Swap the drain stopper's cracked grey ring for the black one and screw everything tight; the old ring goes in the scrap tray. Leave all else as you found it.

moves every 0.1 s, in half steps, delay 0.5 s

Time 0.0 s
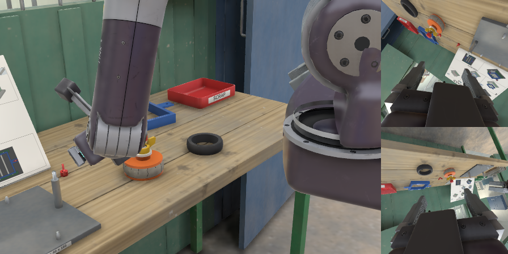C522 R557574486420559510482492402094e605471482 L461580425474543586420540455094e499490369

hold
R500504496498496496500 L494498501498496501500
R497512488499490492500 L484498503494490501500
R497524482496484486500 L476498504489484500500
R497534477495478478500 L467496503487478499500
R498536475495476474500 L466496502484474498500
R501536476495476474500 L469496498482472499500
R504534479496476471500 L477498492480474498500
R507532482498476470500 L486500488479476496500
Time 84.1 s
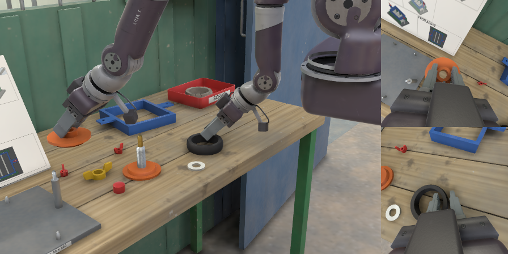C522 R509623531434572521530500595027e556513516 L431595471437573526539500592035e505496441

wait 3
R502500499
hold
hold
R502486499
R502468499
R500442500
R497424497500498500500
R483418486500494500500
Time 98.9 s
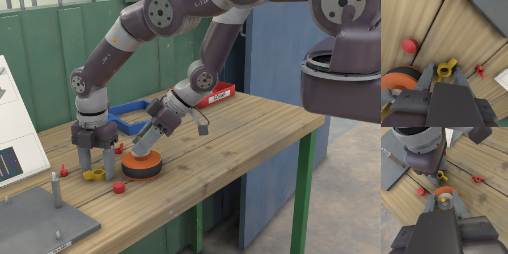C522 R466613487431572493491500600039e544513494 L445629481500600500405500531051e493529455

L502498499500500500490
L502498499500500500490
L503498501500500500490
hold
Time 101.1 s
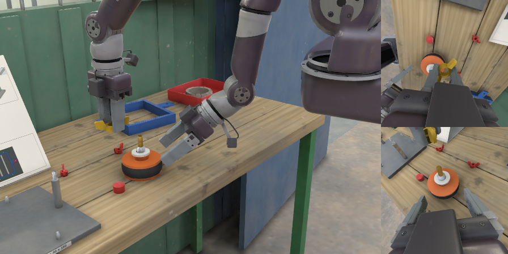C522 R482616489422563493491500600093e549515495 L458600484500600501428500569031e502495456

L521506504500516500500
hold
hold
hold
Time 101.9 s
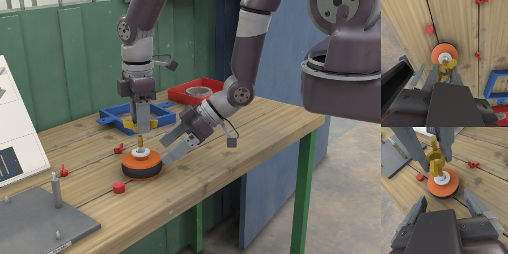C522 R482616489422563493491500600093e549515495 L471602487500600501459499591031e508492459

R478530499 L500540500500500500500
R480522498 L502536499
R488510498 L504524498
R495502498 L503510501
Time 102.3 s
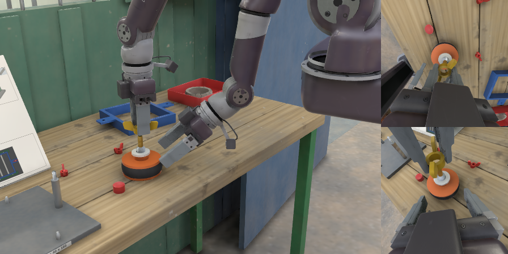C522 R480618489422563493491500600093e548518494 L471604487500600501459499591031e507494460

R497498499500500500500 L504502500
hold
hold
R502498499500500500490
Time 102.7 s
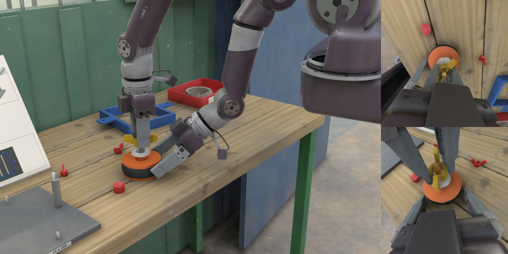C522 R475625488423563493491500600093e546524494 L471613487500600500459500591031e505501461

R502498499500500500490
R502498499500500500490
R503498501500500500490
R503498501500500500490
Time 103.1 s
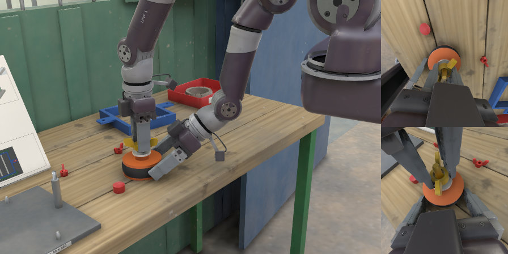C522 R475625488423563493491500600094e546524494 L471614487501600500459500591031e505501461

R502498499500500500490
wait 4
R500502500 L502500499500538500500
R500506500 L502500499501578502500
L503500501499590503500
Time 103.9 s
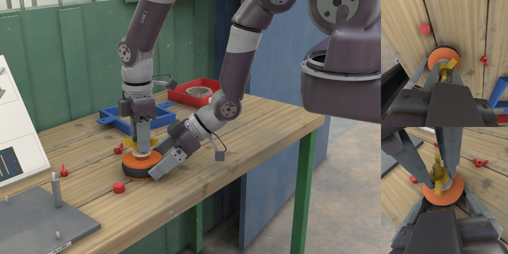C522 R475625488423563493491500600092e546524494 L471614487501600500459500591031e505501461

L503500501498590501500
L503500501500592500500
L503500501500584500500
L503500501498552501500
hold
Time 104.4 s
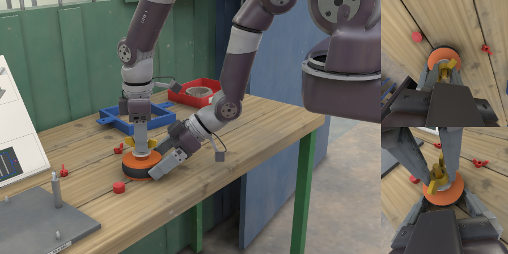C522 R475625488422563493491500600092e546525494 L471614487500600500504500600031e505501461

L503500501500504500500
hold
hold
L504500500500500500540
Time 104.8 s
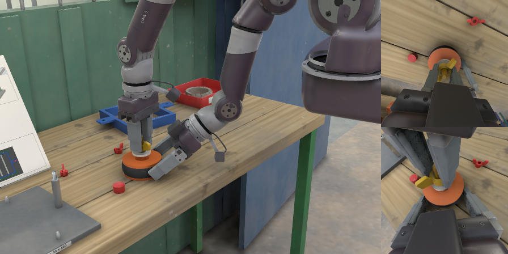C522 R475625488422563493492500600092e546525494 L471614487500600501555499583031e505501461

L504500500500498500540
L503500501500498500540
L500498500500500500512
L499496498
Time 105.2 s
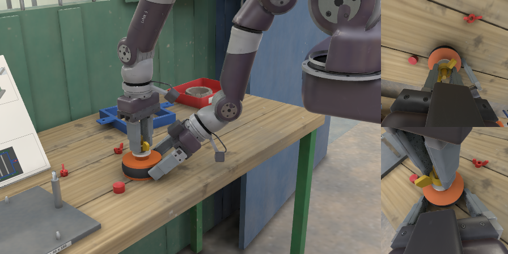C522 R475625488422563494492500600092e546525494 L471614487500600500559499581031e505501461

L495490493
L494482485
L510486467
L527496451
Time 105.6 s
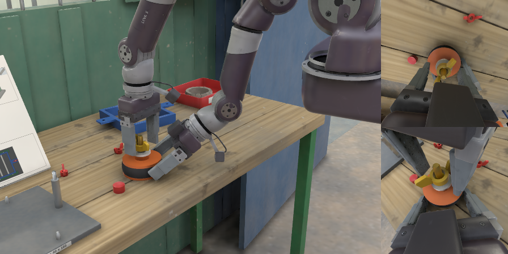C522 R475625488422563493492500600092e546525494 L471614487500600500559499581071e505501461

L519500442
L497500442
L472500455
L455498471
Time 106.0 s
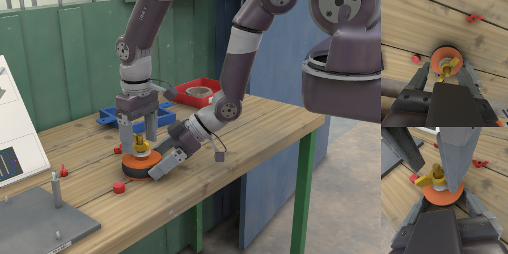C522 R474625488422563493491500600092e546525494 L471612484500600501559499581072e505498459

L443498494
R504506500499500498500 L439498515
L444498537
L457498551
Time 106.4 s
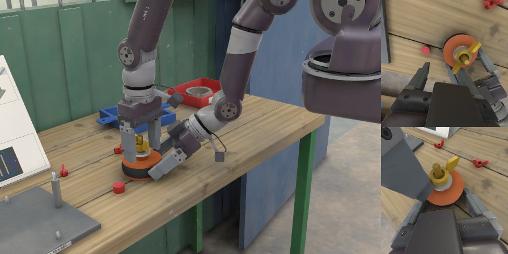C522 R474625488422563493491500600092e546525494 L471612472500600501559499581073e503496453

R504506500499500498490 L481498558
L505498559
L530498546
L549498529
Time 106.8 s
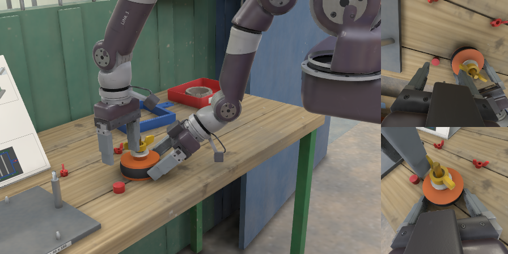C522 R474625488422562494491499600090e546525494 L459612473501600501559499581072e499500452

L561500506
L565500485
L559500464
L545500448
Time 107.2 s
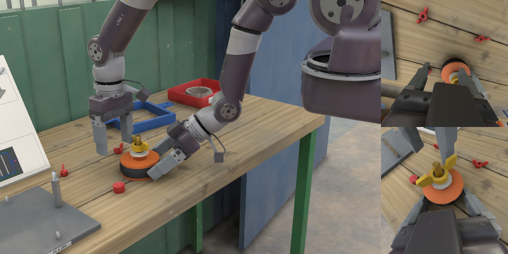C522 R474625488422562494492499600090e546525494 L458612486501600500559499581072e499506459

L522500440
L497498442
L472498455
L455500471
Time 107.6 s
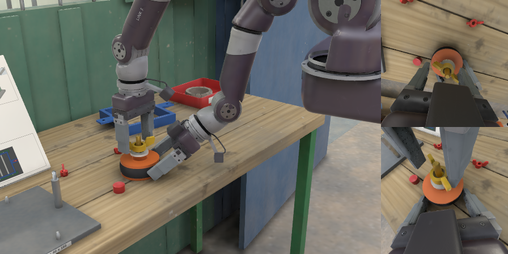C522 R474625488422562494492499600090e546525494 L469612485500600500558500581072e504500460

L440500493
L437498516
L446498536
L458498550
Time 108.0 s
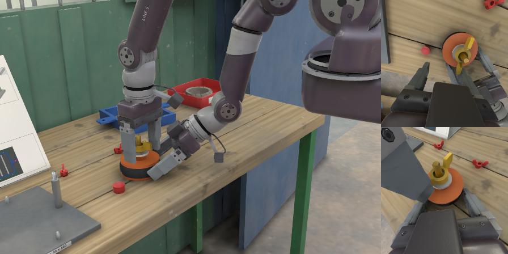C522 R474625488422562494492499600090e546525494 L471612472500600501559499581072e503496453

L481498558
L505498559
L529498547
L548498532
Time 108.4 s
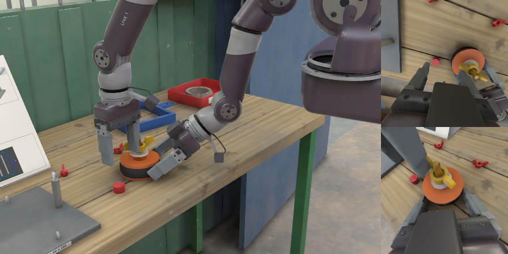C522 R474625488422562494492499600089e546525494 L459613473501600501559499581072e499500452

L561500506
L565500485
L559500464
L544500446
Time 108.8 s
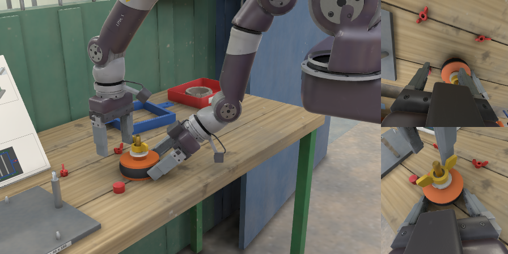C522 R474625488422562494492499600089e546525494 L458613486501600500559500581072e499506459

L522500440
L497498442
L473500453
L454500469
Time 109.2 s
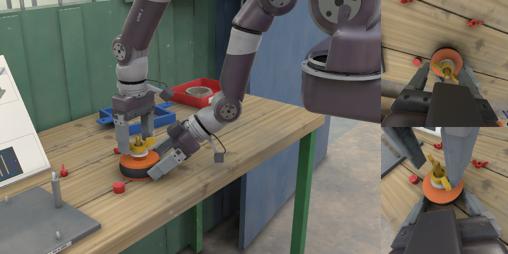C522 R474625488422562494492499600089e546525494 L469613485500600500559500581072e503501460

L443498494498500501500
L437498516
L444498537
L459498552
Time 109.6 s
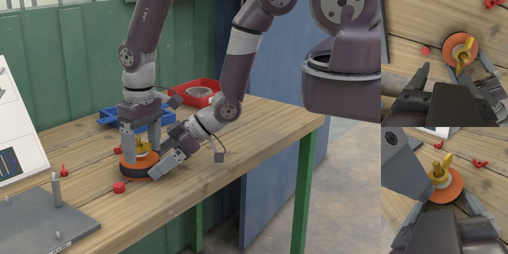C522 R474625488422562494492499600089e546525494 L471613472500600501559499581072e503496453

L482498560
L504498559
L529498547
L548500532
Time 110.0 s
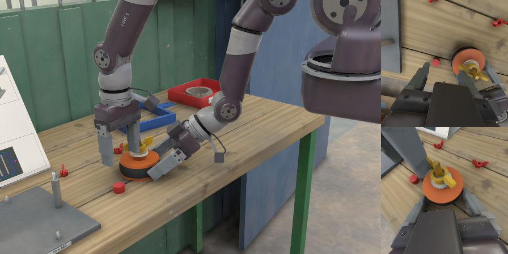C522 R474625488422562494492499600088e546525494 L458613474501600500559499581072e498502453

R504504498498498496490 L561500506
L566500483
L560500462
L545498448
